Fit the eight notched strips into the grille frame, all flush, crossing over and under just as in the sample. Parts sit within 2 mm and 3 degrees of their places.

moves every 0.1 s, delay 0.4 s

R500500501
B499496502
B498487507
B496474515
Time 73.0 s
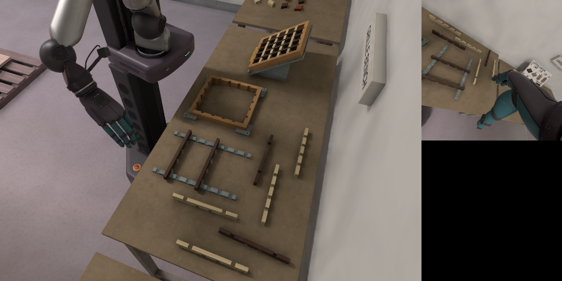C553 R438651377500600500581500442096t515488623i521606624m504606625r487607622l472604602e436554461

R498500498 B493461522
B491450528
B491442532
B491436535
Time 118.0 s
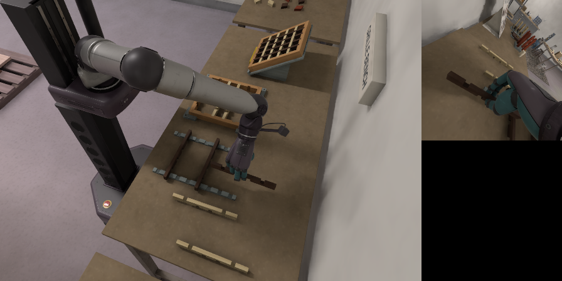C553 R528701375503600497459499409007t515534624i523556625m506556625r490540563l479538555e464602384

R490500582
R489501581e527509535
R489502581500499500500e528512539
R489503581e528515542
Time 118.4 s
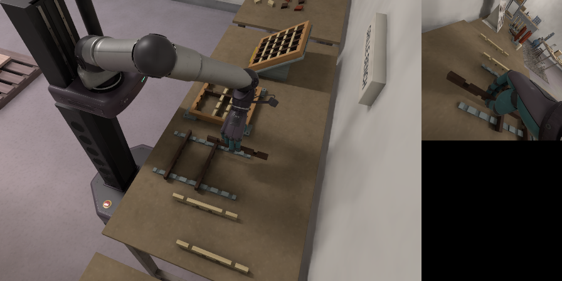C553 R525701403504600496460498408007t515534624i523556625m506556625r490540563l479538555e472600394

R490503580499499499500e527515547
R490504573499499499500
R490505564
R492507551
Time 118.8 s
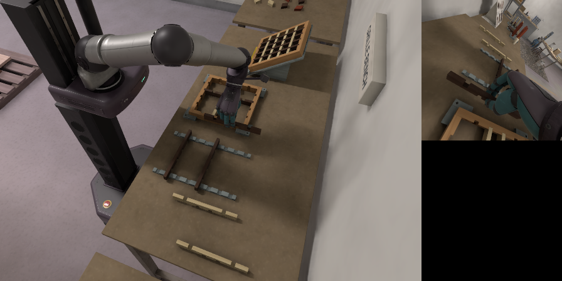C553 R522702431504600495461497408007t515534624i523556625m506556625r490540563l479538555e481603407

R494507538
R496506523
hold
hold
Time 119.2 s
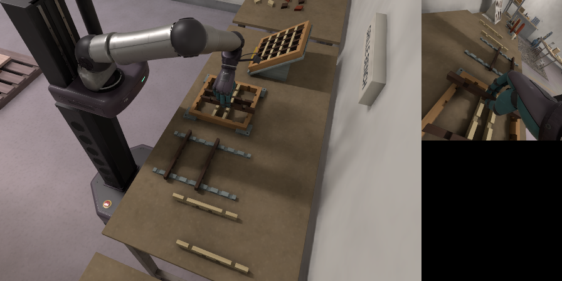C553 R519703456505600494462496407007t515534624i523556625m506556625r490540563l479538555e489608422

hold
hold
hold
R499501499499499498500
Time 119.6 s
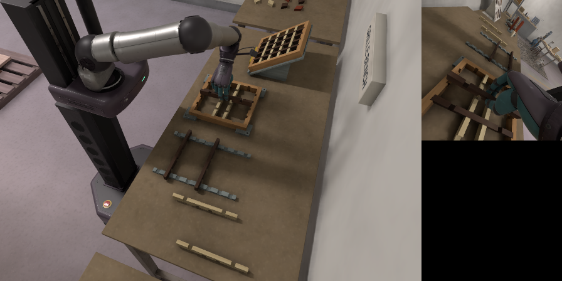C553 R518705464505600494462496407007t515534624i523556625m506556625r490540563l479538555e490610427

R499504498497500496500
R498507499
R498509499
R499512499
R499513499
R497510500
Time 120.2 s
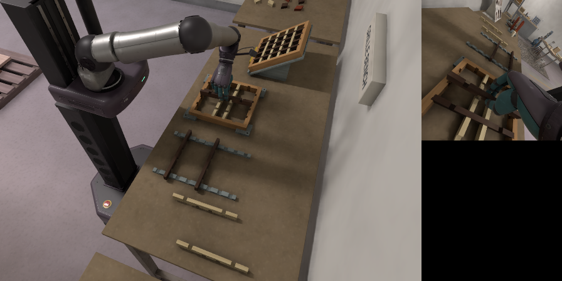C553 R518706464508599492463496407007t515534624i523556625m506556625r490540563l479538555e491610428

R495505501
R496502501501500501500
R498502500501500503500
R499504500502500505500
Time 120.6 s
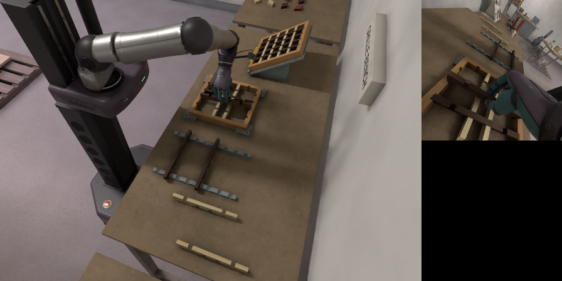C553 R518711464509599491462495408007t515534624i523556625m506556625r490540563l479538555e491613429

R500505499502500506500
R500506499
R501507499
R501507499
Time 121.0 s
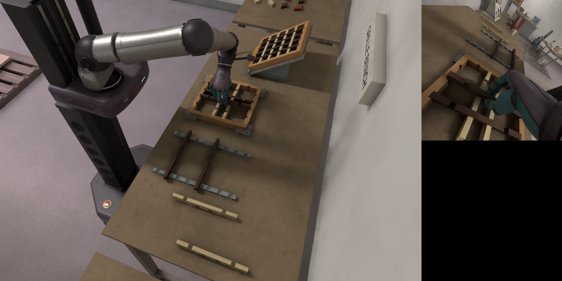C553 R517712464507599492462495408007t515534624i523556625m506556625r490540563l479538555e492614429

R500505499
R500503499
hold
hold
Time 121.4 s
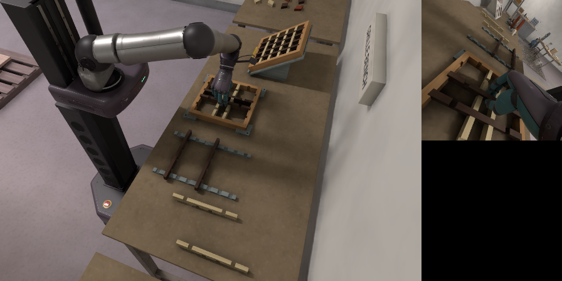C553 R518714464502600494463495407007t515534624i523556626m506556625r490540563l479538555e492616429

hold
R499499499t501508497i499496498m500496498
R499498499t501500500i500499500m500499500
Rt500498500i500502500m500502500
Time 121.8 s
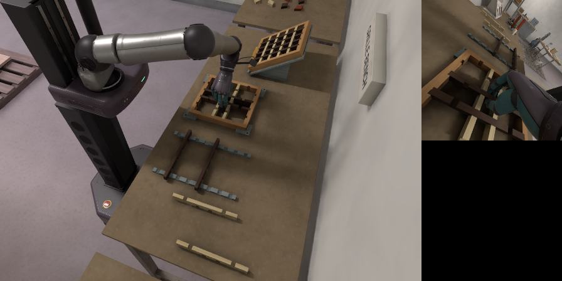C553 R518716464502600494463495407008t515533624i523556625m507556625r490540563l479538555e492617429

R499497499t500496500i500504500m500504500
R499495500t500490500i501512500m500512500r500500501l500500501
R499492499t500489500i500515499m500512500r500500502
R499486498t500495500i500514499l500500502
R498482492i500509499r500500502
R496481474501500500500i500502500
R495483453i500497501r500501501l500500501
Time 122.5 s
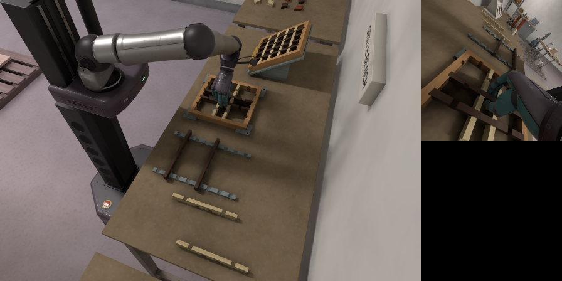C553 R518715464502600494463495407023t515526624i524563626m507564625r490539563l479538555e492616428

R493487433r500501501e479479448
R492490423501499501500l500501501e474481444
R491492419
R491494417l500501501
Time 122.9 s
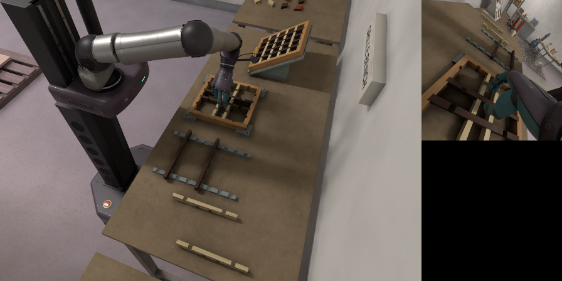C553 R517709459502600494463495407034t515523624i523574625m507570625r490539565l479538557e489610422

R491495417501500500500
R491496416l500500501
R491497417501500500500
R491498417e461490462
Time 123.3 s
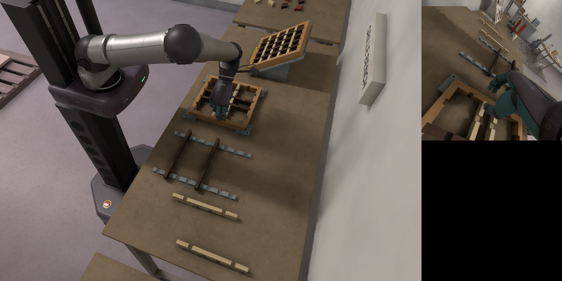C553 R515706433502600495463496407032t515523624i523571625m507570625r490540566l479539558e479603403

R492498417e462494465
R492498417501500500500
R492499417
R491499417501500500500
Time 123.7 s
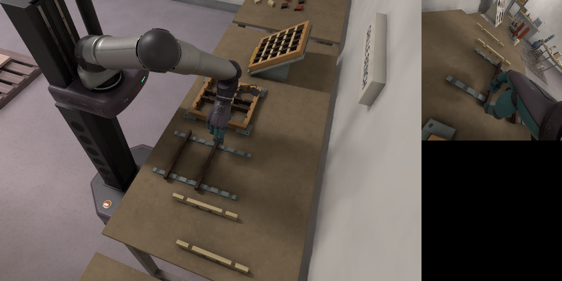C553 R512705405502600497463497407032t515523624i523571625m507570625r490540566l478539559e465597389

R491500417
R491500417500500500500
R492501417500500500500e476511479
R492501417e478516479
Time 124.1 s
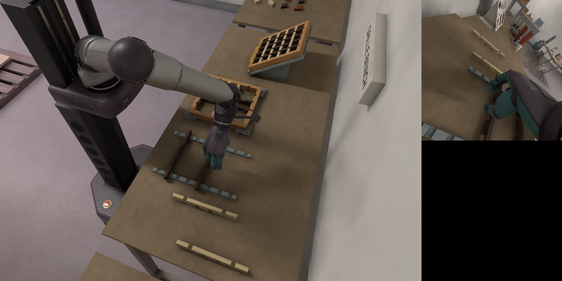C553 R509705376501600498464499407032t515523624i523571625m507570625r490540566l478539559e452596378

R492502417501500500500
R491503419
R492504425
R493505434500500500500
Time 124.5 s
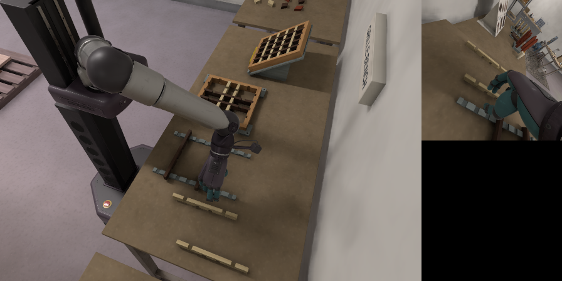C553 R506705347501600499464499407032t515523624i523571625m507570625r490540566l478539559e443599371

R495507448
R496508461
R498506478
R499502490
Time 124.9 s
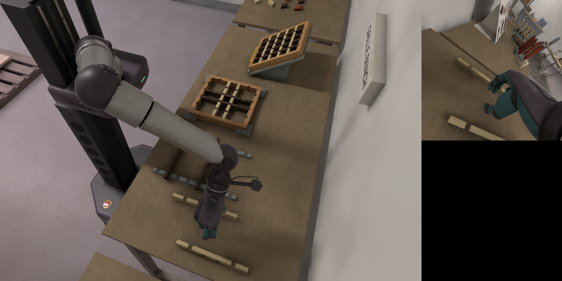C553 R503706320500600501464501407032t515523624i523571625m507570625r490540566l478539559e439606366

hold
hold
hold
R500499502
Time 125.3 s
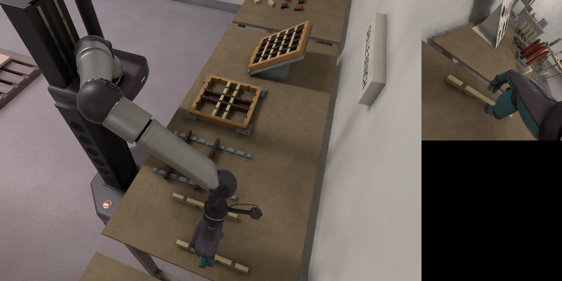C553 R502709307500600501464501407032t515523624i523571625m507570625r490540566l478539559e439612364

hold
R500499502
R501499503
hold
hold
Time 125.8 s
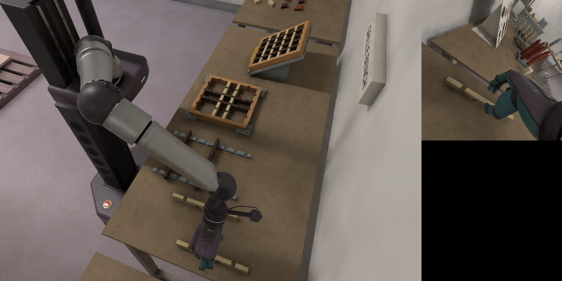C553 R502709306500600500464500407032t515523624i523571625m507570625r490540566l478539559e439612364

hold
hold
R498508501t500504501i500495500m500496501
R497516501
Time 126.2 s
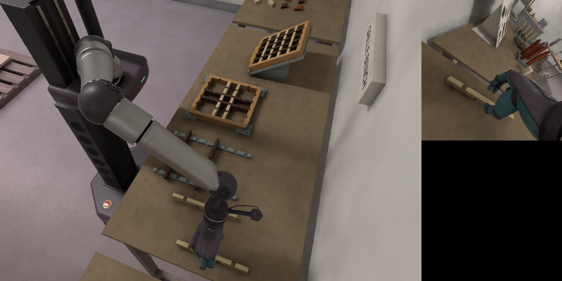C553 R502709307500600500464500407032t515523624i523571625m507570625r490540566l478539559e440612364

R497521501t500504500i500495500m500496500
R498519500t500506500i500495500m500494500
R499513501t500506500i500495500m500494500
Ri500494500m500495500
Rt500505500i500494500m500494500
